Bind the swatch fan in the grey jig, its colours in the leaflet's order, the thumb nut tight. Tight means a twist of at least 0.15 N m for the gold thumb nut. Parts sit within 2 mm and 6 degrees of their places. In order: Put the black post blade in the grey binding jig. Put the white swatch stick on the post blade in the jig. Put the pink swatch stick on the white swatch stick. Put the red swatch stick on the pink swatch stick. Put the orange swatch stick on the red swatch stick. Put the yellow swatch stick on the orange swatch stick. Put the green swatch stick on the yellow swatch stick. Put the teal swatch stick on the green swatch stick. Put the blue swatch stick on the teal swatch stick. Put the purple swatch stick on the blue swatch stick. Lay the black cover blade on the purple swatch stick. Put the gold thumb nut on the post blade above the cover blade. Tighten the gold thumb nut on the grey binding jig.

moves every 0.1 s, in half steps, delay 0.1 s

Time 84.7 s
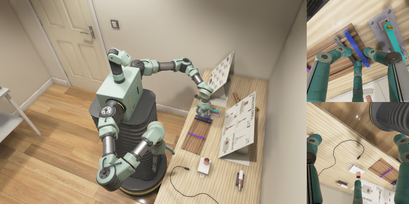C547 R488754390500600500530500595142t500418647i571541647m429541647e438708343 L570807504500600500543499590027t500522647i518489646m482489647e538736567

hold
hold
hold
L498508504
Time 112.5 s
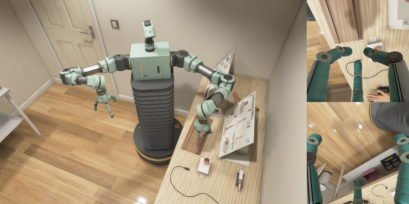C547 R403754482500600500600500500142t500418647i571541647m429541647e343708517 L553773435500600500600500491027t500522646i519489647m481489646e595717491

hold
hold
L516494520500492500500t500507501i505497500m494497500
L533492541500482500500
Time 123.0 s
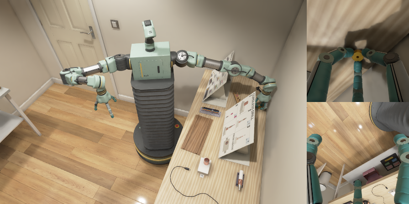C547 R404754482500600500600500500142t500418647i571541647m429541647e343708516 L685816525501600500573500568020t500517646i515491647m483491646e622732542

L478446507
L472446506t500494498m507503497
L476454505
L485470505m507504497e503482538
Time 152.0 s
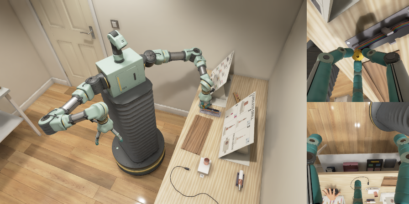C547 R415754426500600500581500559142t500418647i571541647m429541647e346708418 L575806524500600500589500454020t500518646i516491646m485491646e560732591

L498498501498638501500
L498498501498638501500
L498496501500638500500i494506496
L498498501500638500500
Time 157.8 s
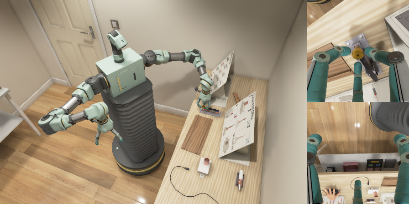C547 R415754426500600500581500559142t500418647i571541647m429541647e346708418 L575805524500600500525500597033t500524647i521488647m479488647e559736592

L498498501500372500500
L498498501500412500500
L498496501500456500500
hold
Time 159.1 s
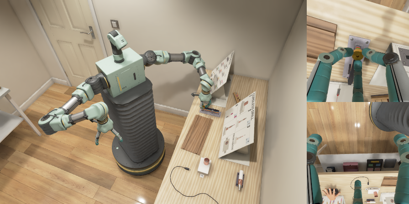C547 R415754427500600500581500559142t500418647i571541647m429541647e346708418 L575806524500600500474500597021t500518647i516490647m483491648e559738592

L498500501500628500500t500493496i492506495m509504495
L498498501500636500500i493506496
L498498501500638500500
L498498501500638500500
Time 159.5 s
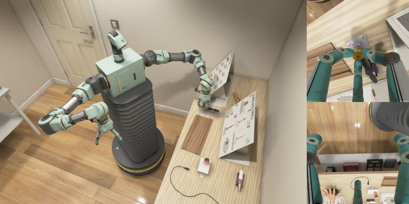C547 R415754426500600500581500559142t500418647i571541647m429541647e346708418 L575806524500600500543500590019t500518646i515491646m485492646e559736592

L498498501500638500500
L498498501500638500500
L498498501500638500500
L498498501500638500500
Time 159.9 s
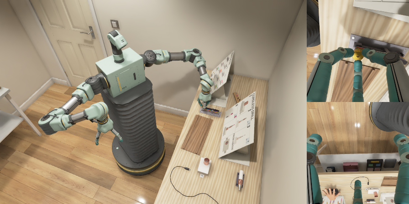C547 R415754426500600500581500559142t500418647i571541647m429541647e346708418 L575806524500600500599500517019t500518646i515491646m485491646e560734592

L498498501500638500500
L498498501499638498500
L498498501499638498500e505486493
L498498501500638500500
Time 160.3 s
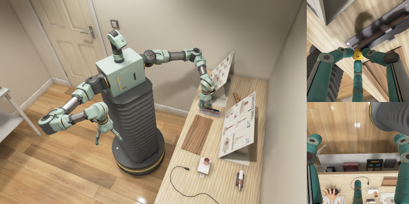C547 R415754426500600500581500559142t500418647i571541647m429541647e346708418 L575806524500600500584500445019t500518646i515491646m485491646e560732591

L498498501500640500500
L498498501500640500500
L498498501500638500500i494506496
L498498501500638500500
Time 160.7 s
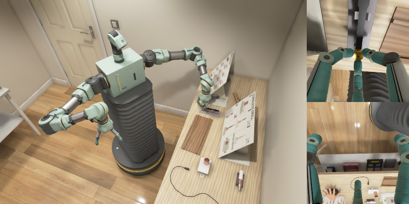C547 R415754426500600500581500559142t500418647i571541647m429541647e346708418 L575806524500600500513500401019t500518646i515491646m485491646e561730591

L498498501500638500500
L498498501500638500500
L498498501500638500500
L498498501500638500500
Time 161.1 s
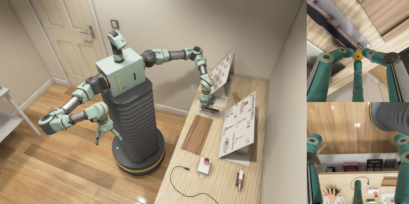C547 R415754426500600500581500559142t500418647i571541647m429541647e346708418 L575806524500600500434500425019t500518646i515491646m485491646e561728591

L498498501500638500500
L498498501500638500500
L498498501500640500500
L497498500500636500500
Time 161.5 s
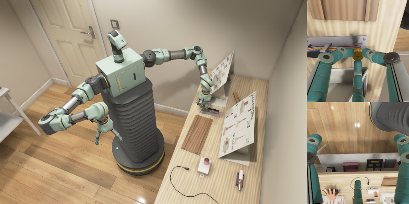C547 R415754426500600500581500559142t500418647i571541647m429541647e346708418 L575806524500600500400500500019t500518646i515491646m485491646e562727590

L497498500500620500500
L498498501500600500500e503490492
L498498501500586500500
L498498501500564500500i495507497m508505497e505480490
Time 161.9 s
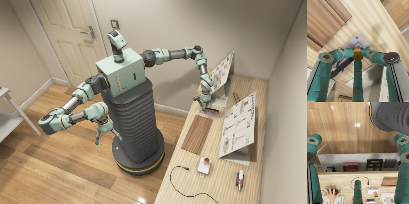C547 R415754426500600500581500559142t500418647i571541647m429541647e346708418 L575806524500600500425500566019t500518646i515491646m485491646e562726590

L498498501500536500500
L498498501500514500500
hold
hold
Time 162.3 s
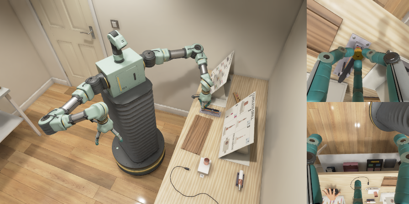C547 R415754426500600500581500559142t500418647i571541647m429541647e346708418 L575806524500600500441500581019t500518646i516492646m485492647e562723589

hold
Lt500494498i494505497m507504496
Lt500497499i497502499m503502498
Lt500501500i501500500m499500500
Lt500501500i502499500m499499500
Lt500503500i503499500m498499500
Lt500504500i503498500m497498500
Lt500505500i504498500m494497500
Lt500503500m496498500
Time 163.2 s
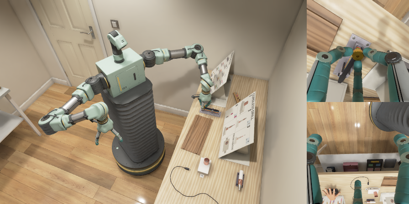C547 R415754426500600500581500559142t500418647i571541647m429541647e346708418 L575806524500600500441500581025t500521647i519491646m483490647e562723589

Li502498500
hold
hold
L497496500500492500500
L497492500500478500500
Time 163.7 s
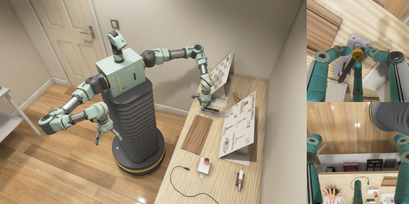C547 R415754426500600500581500559142t500418647i571541647m429541647e346708418 L575806524500600500441500581033t500524647i522488646m479488647e562723589

L497492500500446500500
L498494501500410500500
L497496503500380500500
L498496501500368500500
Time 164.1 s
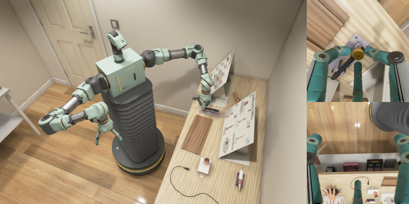C547 R415754426500600500581500559142t500418647i571541647m429541647e346708418 L575806524500600500421500561033t500524647i522488646m479488647e562723589

L498496501500364500500
L498498501500362500500
L498498501500362500500
L498498501500362500500
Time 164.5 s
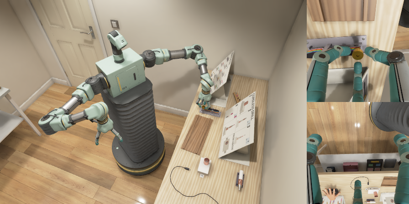C547 R415754426500600500581500559142t500418647i571541647m429541647e346708418 L575806524500600500402500483033t500524647i522488646m479488647e562725590

L498496501500364500500
L498498501500364500500
L497496500499362498500
L497498500502362499500
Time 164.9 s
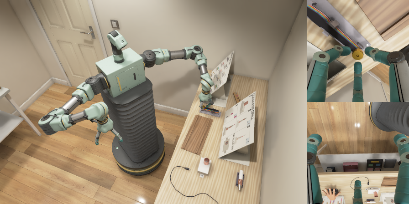C547 R415754426500600500581500559142t500418647i571541647m429541647e346708418 L575806524499600500448500415033t500524647i522488646m479488647e562727590

L497498503500362500500
L498498501500364500500e500504497
L498496501500364500500
L497496500500364500500
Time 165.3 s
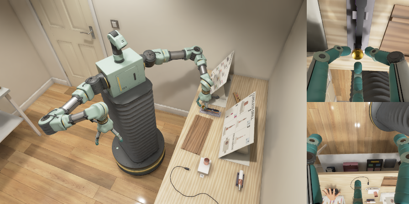C547 R415754426500600500581500559142t500418647i571541647m429541647e346708418 L575806524500600500540500408033t500524647i522488646m479488647e561728591

L497498500500362500500
L498498501500362500500
L498498501500362500500
L498498501500362500500
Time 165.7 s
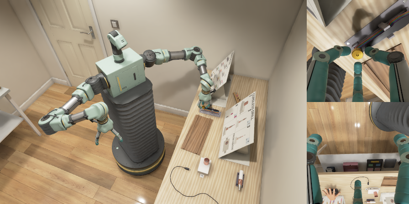C547 R415754426500600500581500559142t500418647i571541647m429541647e346708418 L575806524500600500591500459033t500524647i522488646m479488647e561730591

L498498501500364500500
L498496501500364500500
L498496501500364500500
L498496501500362500500
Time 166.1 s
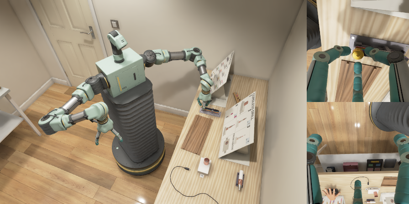C547 R415754426500600500581500559142t500418647i571541647m429541647e346708418 L575806524500600500591500542033t500524647i522488646m479488647e560732592

L498498501500362500500e500506494
L498498501500362500500
L498498501500392500500
L498498501500438500500
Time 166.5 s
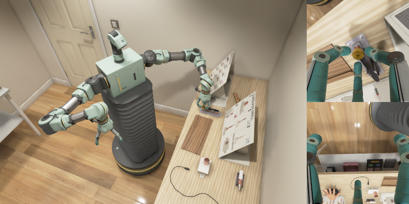C547 R415754426500600500581500559142t500418647i571541647m429541647e346708418 L575806524500600500529500596033t500524647i522488646m479488647e560733592

hold
hold
hold
Lt500495500i496502500m504502500
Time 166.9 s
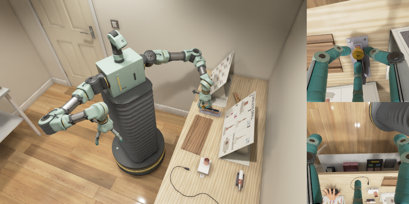C547 R415754426500600500581500559142t500418647i571541647m429541647e346708418 L575806524500600500502500600033t500524647i522488646m479488647e560734592

hold
L498500501500504500500t500495500i496502500m504502500
L498502501500510500500t500495500i496502500m504503500
L498502501500524500500t500495500i496502500m504503500
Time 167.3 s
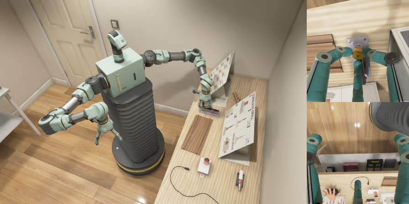C547 R415754426500600500581500559142t500418647i571541647m429541647e346708418 L575806524500600500504500600023t500519647i517490646m483490647e560734592

L497500500500544500500t500501500i496502500m504503500
L497500500500574500500t500496498i495503498m506503497
L498502501500602500500t500487494i486509492m516508491
L498502501500620500500t500479489i478514485m525512484
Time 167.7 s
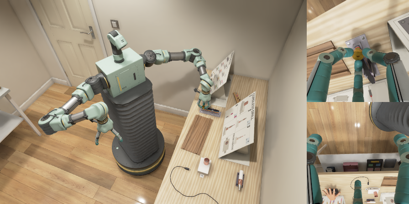C547 R415754427500600500581500559142t500418647i571541647m429541647e346708418 L575806524500600500534500594020t500518647i515491647m484492647e560734591

L498500501500628500500t500478488i476515483m526513482
L497500503500630500500t500481490i479513486m523512485
L498506504500628500500t500488494i482509489m517509489
L498506504500628500500t500487493i481509488m517510488
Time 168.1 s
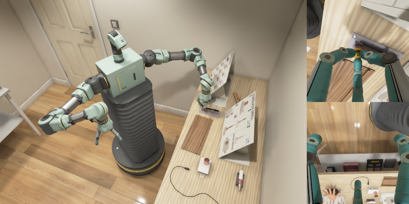C547 R415754426500600500581500559142t500418647i571541647m429541647e346708418 L575805524500600500590500543010t500512644i513494645m489494644e560732591

L500506503500628500500t500486492i480510487m518511487
L500506503500630500500
L500506503500630500500t500485492i478511486m520512486
L500506503500628500500
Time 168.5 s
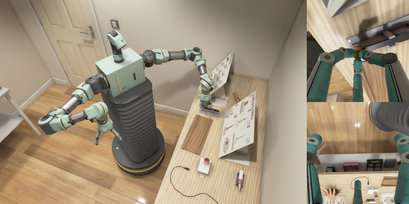C547 R415754426500600500581500559142t500418647i571541647m429541647e346708418 L575806524500600500591500458011t500512644i513494645m489493644e561730591

L500506500500628500500
L500506500500628500500
L500506500500630500500
L500506500500630500500
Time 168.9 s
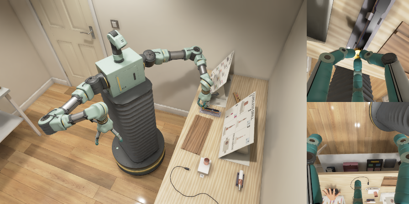C547 R415754427500600500581500559142t500418647i571541647m429541647e347708418 L575805524500600500544500410011t500512644i513493645m489493645e561729591

L500506500500630500500
L500506500500630500500e505486490
L497506500500628500500
L497506500500620500500t500485491i478513485m522512485
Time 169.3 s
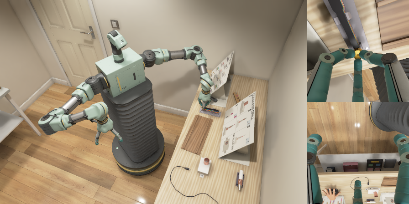C547 R415754427500600500581500559142t500418647i571541647m429541647e347708418 L575805524500600500467500405011t500512644i512492645m488494645e561727590

L497506500500608500500
L497506500498592501500
L496506501498574501500
L496506501500548500500
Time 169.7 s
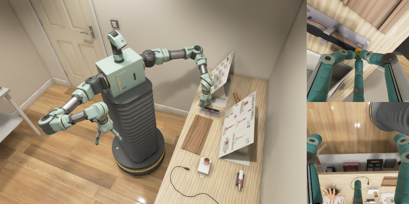C547 R415754426500600500581500559142t500418647i571541647m429541647e347708418 L575805524500600500418500443012t500512644i510490645m485495645e562725590

L496506501500524500500
hold
hold
hold
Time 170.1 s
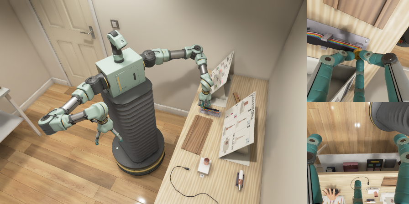C547 R415754426500600500581500559142t500418647i571541647m429541647e346708418 L575805524500600500410500456012t500512644i508489645m484497645e562725590

L497506503500518500500
L497506503500538500500
L497506503500570500500
L497506503500598500500
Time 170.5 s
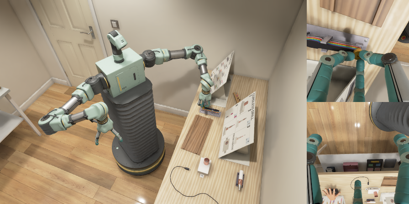C547 R415754426500600500581500559142t500418647i571541647m429541647e346708418 L575805524500600500405500468012t500512644i508489644m484497645e562725590

L497506503500616500500
L497506503500616500500
L497506503500592500500
L498506501500564500500
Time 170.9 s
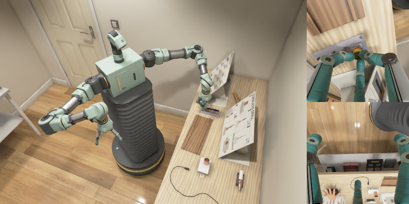C547 R415754426500600500581500559142t500418647i571541647m429541647e346708418 L575805524500600500405500532012t500512644i507488644m483498645e562724589

L498506501500544500500
L498506501500538500500
L498506501500536500500
L498498501500492500500
